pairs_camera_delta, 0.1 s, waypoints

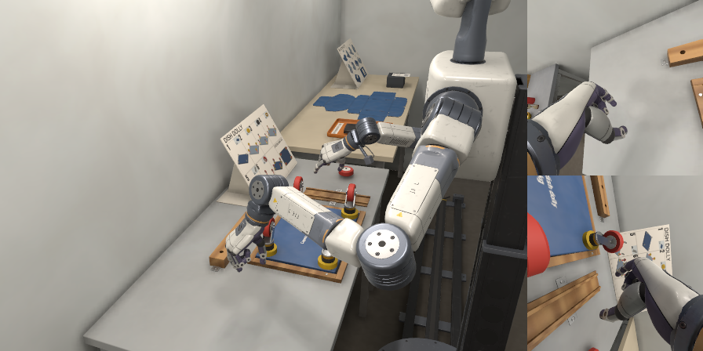R 237 -22 1665, -8 54 84, -98 9 -15, 52, tips 15 1 125, 15 93 125, 6 44 74, -10 40 66, -21 38 59. L -34 222 1142, 28 85 45, 95 -30 -3, 30, tips 15 -16 124, 15 -78 125, 6 -44 74, -10 -40 66, -21 -39 59. Base. Camera 847, -4 -90 -44

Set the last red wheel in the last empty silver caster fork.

R: position x=+55 y=-42 z=+96 rotation rx=-5.3 ry=+17.0 rz=+8.1 grip=+1 thumb thumb_x=+0 thumb_y=-1 thumb_z=+0 index index_x=+0 index_y=+1 index_z=+0 middle middle_x=+0 middle_y=+0 middle_z=+0 ring ring_x=+0 ring_y=+0 ring_z=+0 little little_x=+0 little_y=+0 little_z=-1 | L: position x=+1 y=+1 z=+1 rotation rx=-0.1 ry=+0.0 rz=+0.0 grip=+1 thumb thumb_x=+0 thumb_y=+1 thumb_z=+0 index index_x=+0 index_y=+0 index_z=+0 middle middle_x=+0 middle_y=+0 middle_z=+0 ring ring_x=+0 ring_y=+0 ring_z=+0 little little_x=+0 little_y=+0 little_z=+0
